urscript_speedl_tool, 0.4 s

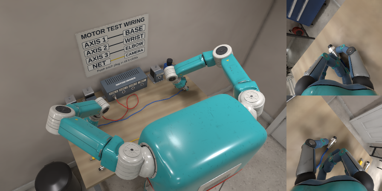R 282 1004 936, 53 79 30, 50 -1 -86, 38, tips 0 -28 123, -17 0 77, 0 24 123, 11 0 99. L -313 1034 597, -53 79 -31, -49 2 87, 10, tips 0 15 121, -17 0 77, 0 -9 120, 11 0 98. Base. Camera 1048, 1 76 65, 100 -2 0

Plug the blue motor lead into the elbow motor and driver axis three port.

speedl(in_tool([-0.027, 0.004, -0.040, 0.02, 0.00, -0.02]), a=5) # right
rq_move(178) # right
set_thumb([0.000, 0.000, 0.000]) # right
set_index([0.000, 0.000, 0.000]) # right
set_middle([0.000, 0.000, 0.000]) # right
set_ring([0.000, 0.000, 0.000]) # right
speedl(in_tool([0.000, 0.000, 0.000, 0.00, 0.00, 0.00]), a=5) # left
rq_move(255) # left
set_thumb([0.000, 0.000, 0.000]) # left
set_index([0.000, 0.000, 0.000]) # left
set_middle([0.000, 0.000, 0.000]) # left
set_ring([0.000, 0.000, 0.000]) # left
set_base([0.000, 0.000, 0.000])
